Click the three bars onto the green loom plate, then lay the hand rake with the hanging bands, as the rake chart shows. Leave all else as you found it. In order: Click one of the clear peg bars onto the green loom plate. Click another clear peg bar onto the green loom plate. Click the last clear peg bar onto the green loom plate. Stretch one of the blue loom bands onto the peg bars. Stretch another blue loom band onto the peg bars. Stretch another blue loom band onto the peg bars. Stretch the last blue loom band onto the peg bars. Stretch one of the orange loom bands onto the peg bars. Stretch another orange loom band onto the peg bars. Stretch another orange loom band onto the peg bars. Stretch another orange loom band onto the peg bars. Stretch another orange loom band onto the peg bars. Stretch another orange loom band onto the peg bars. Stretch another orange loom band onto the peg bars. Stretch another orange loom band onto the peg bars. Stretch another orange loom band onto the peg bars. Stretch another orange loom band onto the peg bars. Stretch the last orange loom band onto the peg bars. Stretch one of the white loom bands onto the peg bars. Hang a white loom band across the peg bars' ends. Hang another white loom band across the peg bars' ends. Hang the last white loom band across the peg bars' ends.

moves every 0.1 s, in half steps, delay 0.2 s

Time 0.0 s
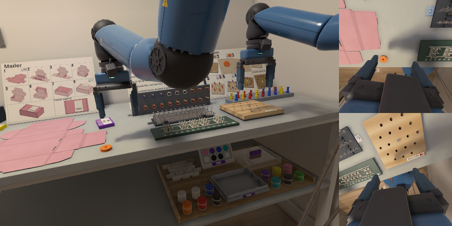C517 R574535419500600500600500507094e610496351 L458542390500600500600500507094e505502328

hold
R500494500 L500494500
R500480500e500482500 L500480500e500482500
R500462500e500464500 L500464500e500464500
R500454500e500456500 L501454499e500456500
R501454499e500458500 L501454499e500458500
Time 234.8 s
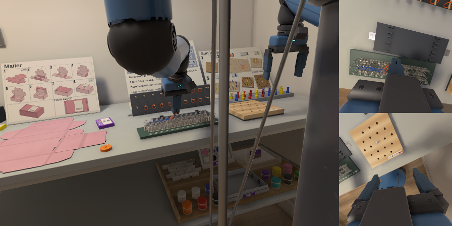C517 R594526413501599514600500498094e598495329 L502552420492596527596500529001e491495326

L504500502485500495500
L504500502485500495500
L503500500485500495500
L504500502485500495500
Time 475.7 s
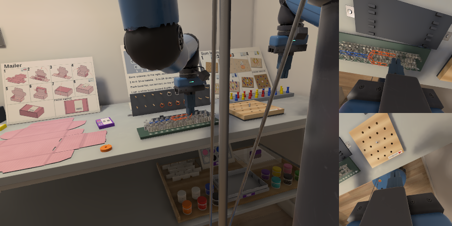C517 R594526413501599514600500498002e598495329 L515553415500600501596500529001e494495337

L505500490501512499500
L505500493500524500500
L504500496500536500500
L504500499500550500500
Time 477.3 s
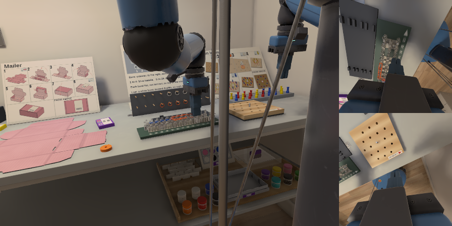C517 R594526413501599514600500498002e598495329 L520553410500600500533500406001e494495335

L500500494499550496500
L499498496498530489500
L499498499497510481500
L500498500497502481500
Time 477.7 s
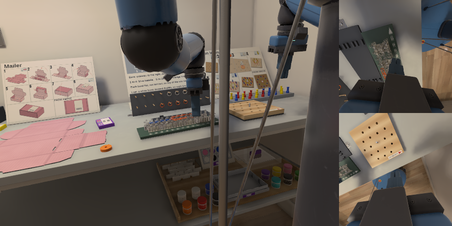C517 R594526413501599514600500498002e598495329 L520553409501600500486500401001e493495333

L499500499497502481500
L499500499495502480500
L499498501495500480500
L499498501495500480500
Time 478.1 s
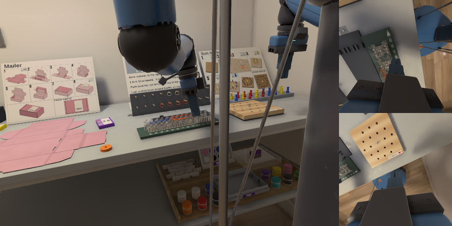C517 R594526413501599514600500498002e598495329 L520552408515599496480499402001e493495333

L500498500498502480500
L497500500498502480500
L497500500497502481500
L497498500497502481500
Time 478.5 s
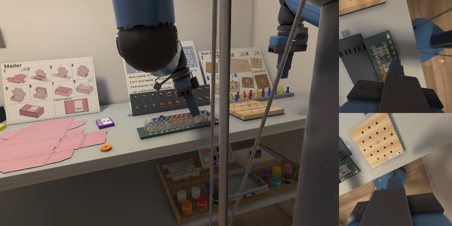C517 R594526413501599514600500498002e598495329 L520552408531595493479499402001e492495333

L497498500497502481500
L499500499496500487500
L499500496499500493500
L498500491
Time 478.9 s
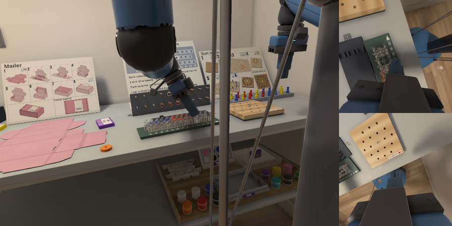C517 R594526413501599514600500498002e598495329 L519552408546588489477500403001e491495335

L498500491
L500500494
hold
hold
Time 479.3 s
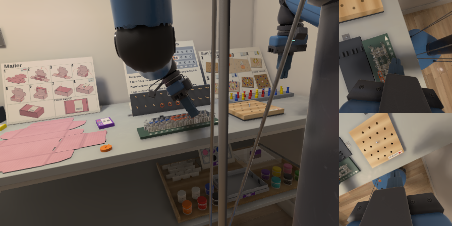C517 R594526413501599514600500498002e598495329 L519552407547587489478500403001e491495334

hold
L499496499
L499492499
L499490501
L498492504
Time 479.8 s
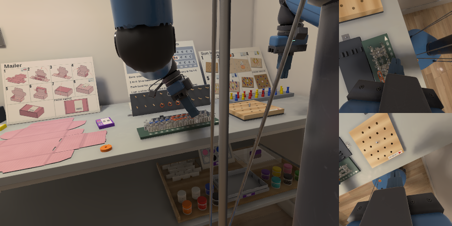C517 R594526413501599514600500498002e598495329 L519552407547588489478500403001e491495333

L498496504
L497498506
L497496508
L498494510
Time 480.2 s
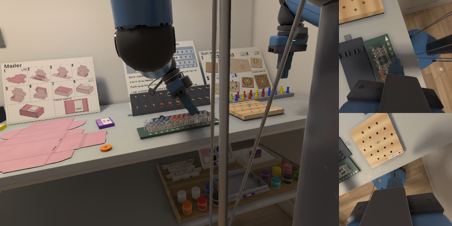C517 R594526413501599514600500498002e598495329 L518550407547588489478500403001e491495334

L500492506
L500490503
L499490501
L499490501
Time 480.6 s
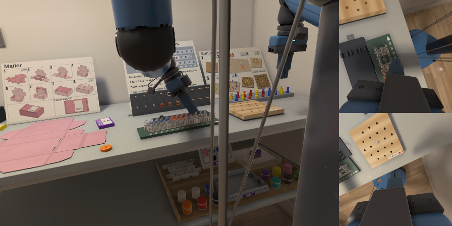C517 R594526413501599514600500498002e598495329 L518549409547588489478500403001e491495335

L500488503
L500490503499496501500
L497494503498484507500
L497498503498472513500
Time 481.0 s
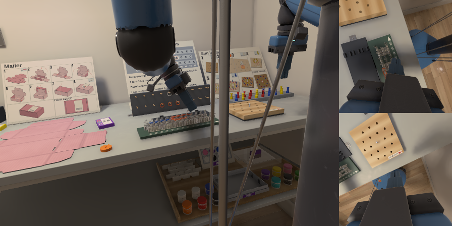C517 R594526413501599514600500498002e598495329 L518547409547588489478500403001e491495336

L497502500497466514500
L497502500497466511500
L497500503498464513500
L496502504498464513500
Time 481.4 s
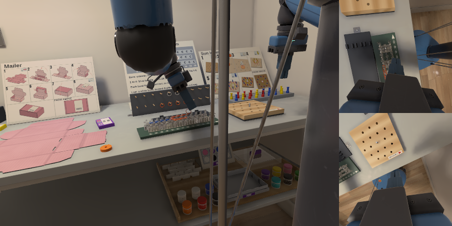C517 R594526413501599514600500498002e598495329 L517546410543590495493498400001e491495333

L496502504501464510500
L494502503501464510500
L494502500500464508500
L494502500501464507500
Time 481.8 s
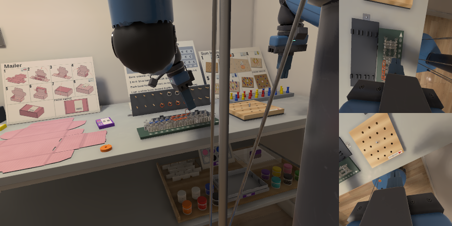C517 R594526413501599514600500498002e598495329 L516547411533594506524497403001e491495328

L494500500504464507500
L494498500505464506500
L494500503505462506500
L493500504504462504500
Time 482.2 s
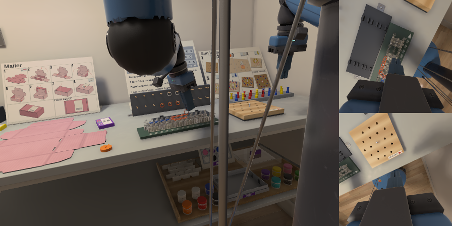C517 R594526413501599514600500498002e598495329 L515547411524596515550501413001e491495323

L491500502506464503500
L493500501508464503500
L493500501510464502500
L492500500508464500500
